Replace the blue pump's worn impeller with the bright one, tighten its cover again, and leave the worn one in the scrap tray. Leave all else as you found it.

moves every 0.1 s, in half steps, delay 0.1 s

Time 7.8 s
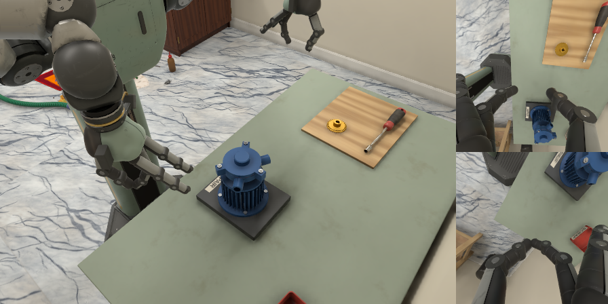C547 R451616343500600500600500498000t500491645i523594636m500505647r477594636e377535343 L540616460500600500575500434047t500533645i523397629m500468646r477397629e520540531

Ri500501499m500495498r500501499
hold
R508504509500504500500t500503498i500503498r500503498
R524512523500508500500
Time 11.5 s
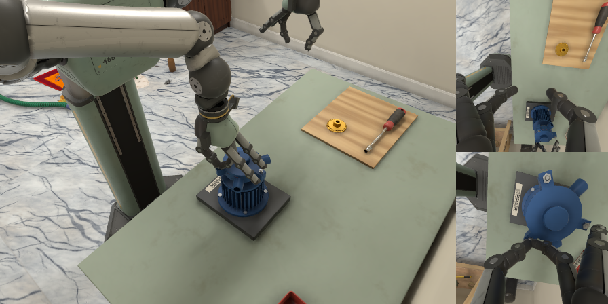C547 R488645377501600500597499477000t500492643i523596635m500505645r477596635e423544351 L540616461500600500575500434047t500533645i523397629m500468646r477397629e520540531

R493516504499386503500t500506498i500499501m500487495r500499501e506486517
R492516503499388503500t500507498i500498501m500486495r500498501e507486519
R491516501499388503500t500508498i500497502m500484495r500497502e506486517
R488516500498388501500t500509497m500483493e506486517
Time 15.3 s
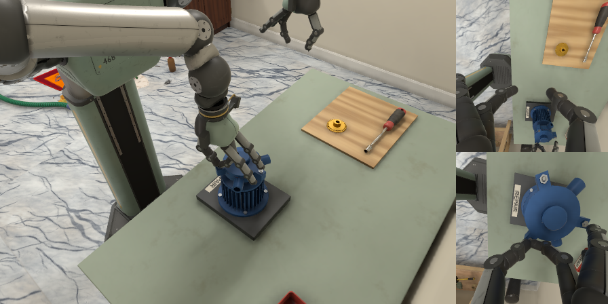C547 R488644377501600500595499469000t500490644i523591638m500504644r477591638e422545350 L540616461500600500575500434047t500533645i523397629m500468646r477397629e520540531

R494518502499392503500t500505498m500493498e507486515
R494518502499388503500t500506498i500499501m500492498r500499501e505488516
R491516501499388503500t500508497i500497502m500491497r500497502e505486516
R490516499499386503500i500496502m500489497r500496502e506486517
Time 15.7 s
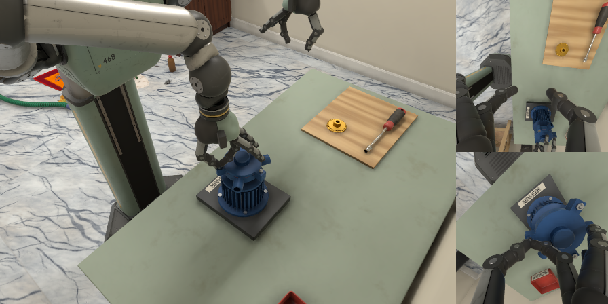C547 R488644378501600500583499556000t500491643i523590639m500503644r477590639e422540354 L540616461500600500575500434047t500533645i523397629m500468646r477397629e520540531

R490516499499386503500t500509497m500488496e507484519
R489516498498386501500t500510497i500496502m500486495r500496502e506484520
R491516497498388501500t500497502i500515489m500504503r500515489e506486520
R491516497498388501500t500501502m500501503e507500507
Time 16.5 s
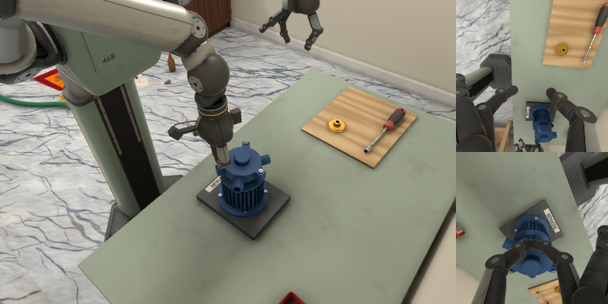C547 R487644378501600500436500576000t500491645i523602630m500504644r477602630e422535359 L540616461500600500575500434047t500533645i523397629m500468646r477397629e520540531

R493518493498388501500t500513494i500494505m500484493r500494505e508508497
R493516493498388501500i500494505m500484493r500494505e507510496
R494516494498388501500i500494505r500494505e507506500
R496516493498388501500i500493505r500494505e508510497
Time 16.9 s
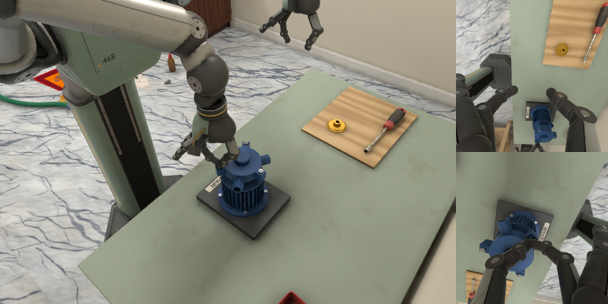C547 R487644378501600500401501515000t500492644i523596635m500504644r477596634e422535359 L540616461500600500575500434047t500533645i523397629m500468646r477397629e520540531

R496516493498388501500i500493504r500493505e507506500
R496516493498388501500i500493504e507510496
R497516492498388501500i500493504e510506501
R498516494498388501500i500494504r500496503e509510496
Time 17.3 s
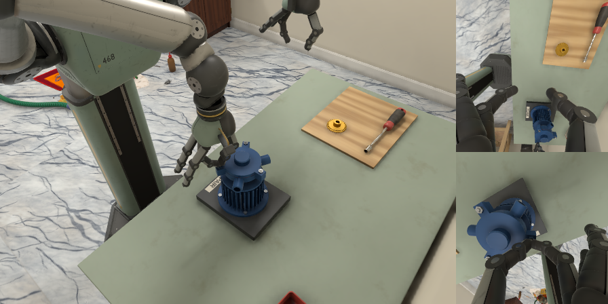C547 R487644378500600501423501436000t500492644i523587640m500504644r477589639e422535359 L540616461500600500575500434047t500533645i523397629m500468646r477397629e520540531

R498516494498388501500i500494503r500495503e509510496
R497516495498388501500i500494503r500497502e508512495
R498516497498388501500i500494503r500499500e508504505
R498516497498388501500r500499500
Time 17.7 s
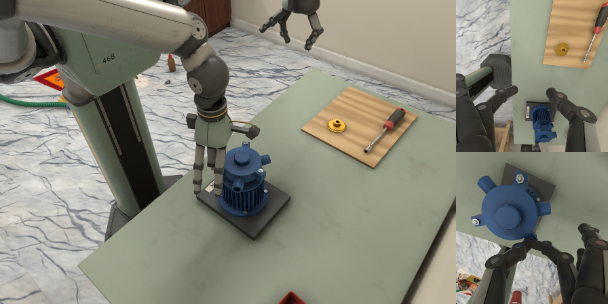C547 R487644377500600500495500400000t500492644i523580644m500504644r477586642e422535359 L540616461500600500575500434047t500533645i523397629m500468646r477397629e520540531

R498516497498388501500
R498516497498394501500r500497502
R498516497498432501500r500496502
R496516498500476500500
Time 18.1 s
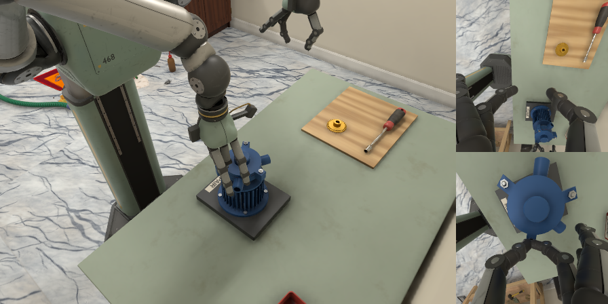C547 R487644377500600500560500420000t500492644i523578645m500504644r477583643e422531364 L540616461500600500575500434047t500533645i523397629m500468646r477397629e520540531

Rr500498501
Rr500498501
R496514498
R496502498r500499500
R496488498500508500500r500499500
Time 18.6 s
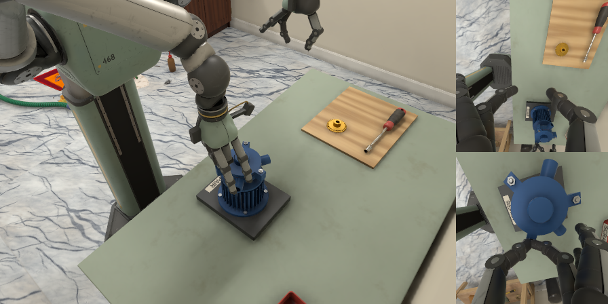C547 R487644377500600500561500421000t500492644i523578645m500504644r477580645e422531364 L540616461500600500575500434047t500533645i523397629m500468646r477397629e520540531

R496488498500546500500r500499500
R494492499500586500500m500483492r500498501
R494496502500606500500e503518479
R496498500502612499500
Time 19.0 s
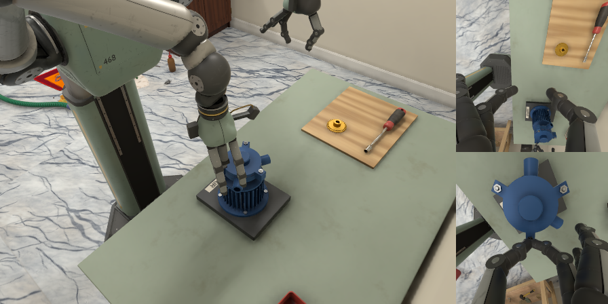C547 R487643377500600500522500402000t500492645i523578645m500504645r477578645e421533361 L540616460500600500575500434047t500533645i523397629m500468646r477397629e520540531

R497500499502610499500
R496502500500612500500
R496500500500612500500t500512494e504520483
R497500502500610500500t500506497i500494502m500491496r500496502
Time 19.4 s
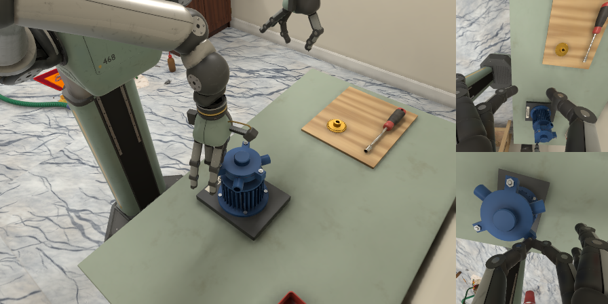C547 R487643377500600500434500425000t500492645i523578645m500504645r477577646e421538355 L540616460500600500575500434047t500533645i523397629m500468646r477397629e520540531

R497498502500610500500t500501499i500499501m500498499r500499500
R497500502502610499500i500506498m500499499r500505497
R497500502502610499500i500511495r500510495e504522483
R496500500500610500500i500510494m500498499r500511494
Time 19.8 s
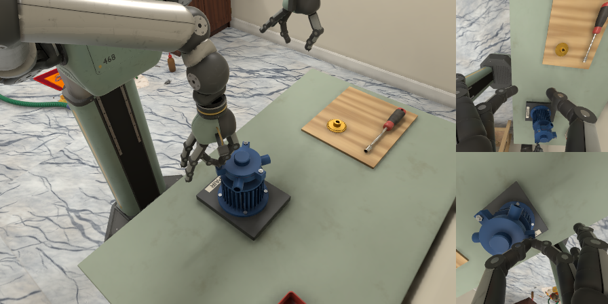C547 R486643377500600501401500487000t500491645i523580645m500505646r477578645e421543351 L540616461500600500575500434047t500533645i523397629m500468646r477397629e520540531

R498500501500612500500t500502499i500508495r500509495
R497500502500610500500
R498500501500612500500i500504498r500504498e506520491
R498500501502610499500e504512495
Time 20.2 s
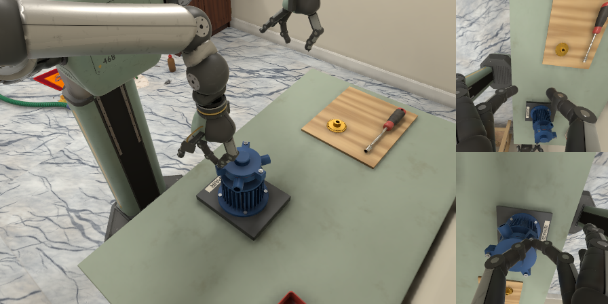C547 R487643377500600500431500573000t500491645i523589639m500506645r477589639e422548348 L540616460500600500575500434047t500533645i523397629m500468646r477397629e520540531

R498498501502610499500e504500502
R497498499500612500500
R497500499500612500500e504502502
R497502499502612499500m500497499e502500503
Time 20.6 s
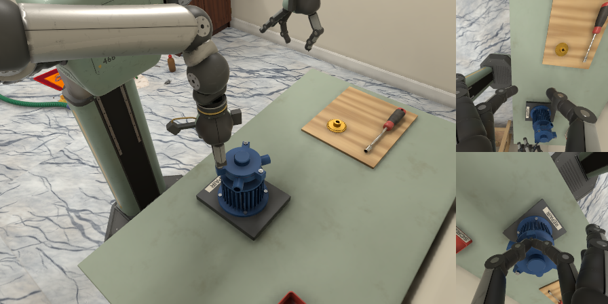C547 R487643378500600500497500600000t500491645i523590639m500506645r477590639e422548348 L540616461500600500575500434047t500533645i523397629m500468646r477397629e520540531

R498500501502612499500
R497498499502610499500e504502502
R499498498502610499500e502498503
R499498498500610500500e504504500
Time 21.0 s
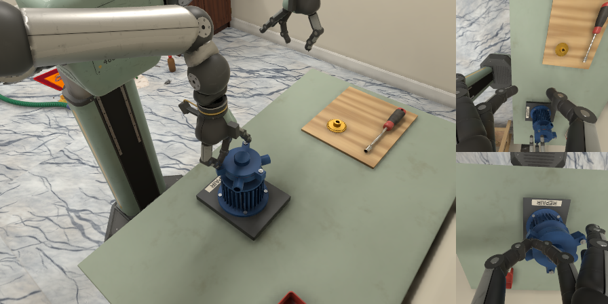C547 R487643377500600500572500570000t500491645i523590639m500506645r477590639e422548348 L540616460500600500575500434047t500533645i523397629m500468646r477397629e520540531

R497500499500610500500e503500501
R497500499502610499500
R497500499502610499500e502516492
R496502498502604499500
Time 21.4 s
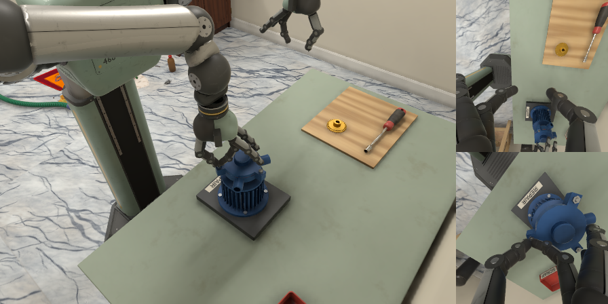C547 R487643377500600500600500494000t500491645i523590639m500506645r477590639e423550347 L540616461500600500575500434047t500533645i523397629m500468646r477397629e520540531

R496510498500564500500
R496520500500516500500
R497518502500458500500e507502503
R495518503500410500500t500505498i500501499m500495499r500501499e504490509
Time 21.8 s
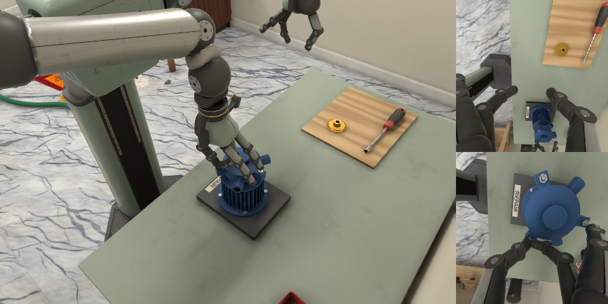C547 R488644377501600500592499461000t500491644i523590639m500505644r477590639e423552347 L540616461500600500575500434047t500533645i523397629m500468646r477397629e520540531

R495516503498390501500e506486513
R494516502499386503500m500494499e506486513
R492516503499386503500t500506498i500501499r500501499e506492510
R491516501498386501500e504498507
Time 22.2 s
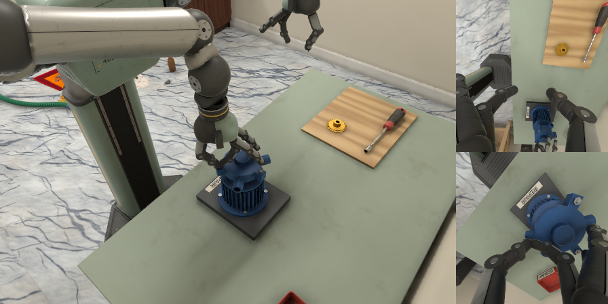C547 R488644377501600500593499537000t500491644i523591638m500504644r477591638e423547349 L540616461500600500575500434047t500533645i523397629m500468646r477397629e520540531

R491516501498386501500e505494508
R490516499499386503500e506488513
R492516498499386503500e505486516
R491516497498386501500e505486516
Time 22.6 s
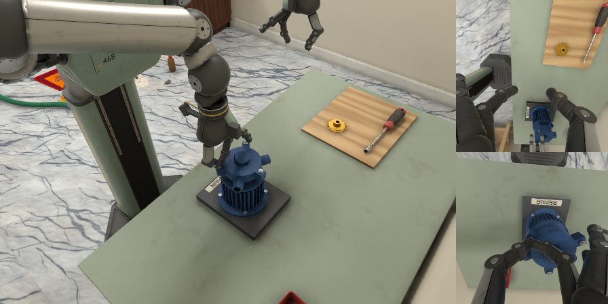C547 R488644378501600500524499597000t500491644i523592637m500505644r477592637e422543352 L540616461500600500575500434047t500533645i523397629m500468646r477397629e520540531

R491516497498386501500e505486516
R492516495498386501500e506486517
R491516494498386501500e506484520
R493516493498386501500
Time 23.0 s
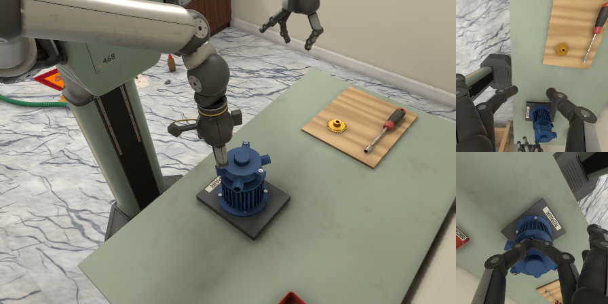C547 R487644378501600501454500589000t500491644i523592637m500505644r477592637e422538356 L540616461500600500575500434047t500533645i523397629m500468646r477397629e520540531

R493516493497386502500
R495516492497388502500
R496516493498386501500e506500506
R496516493498386501500e507504500
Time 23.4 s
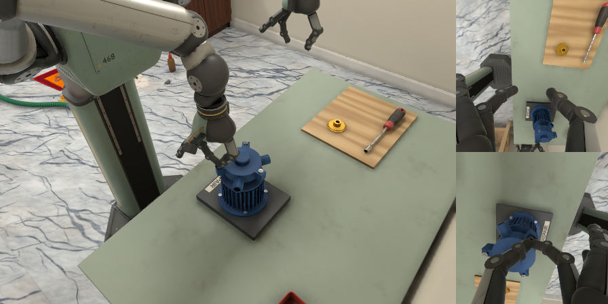C547 R487644378500600500403500525000t500492644i523592637m500505644r477592637e422535359 L540616461500600500575500434047t500533645i523397629m500468646r477397629e520540531

R497516492498386501500e508508497
R497516492498386501500e507506500
R498516494498386501500e508510497
R498516494498388501500e508508497
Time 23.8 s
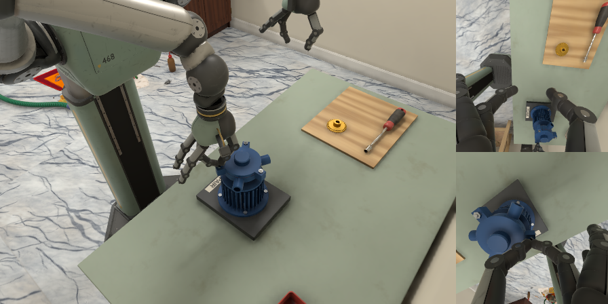C547 R486644377500600500417500445000t500492644i523592637m500505644r477592637e422535359 L540616461500600500575500434047t500533645i523397629m500468646r477397629e520540531

R500516496500388500500e508512495
R500516496500386500500e508508497
R501516497498388501500e509510499
R499516498497388499500e510508501
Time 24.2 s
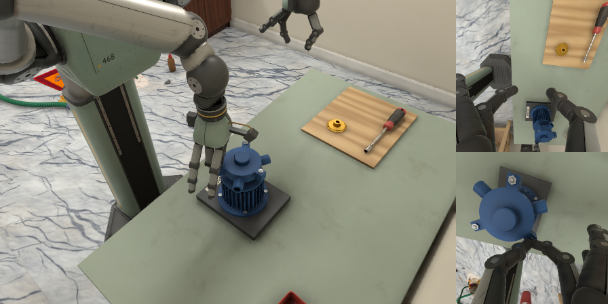C547 R487644377500600501484501401000t500491644i523592637m500504644r477592637e422535359 L540616460500600500575500434047t500533645i523397629m500468646r477397629e520540531

R500516500498386501500
R500516500498392501500
R497516499500432500500
R497516499
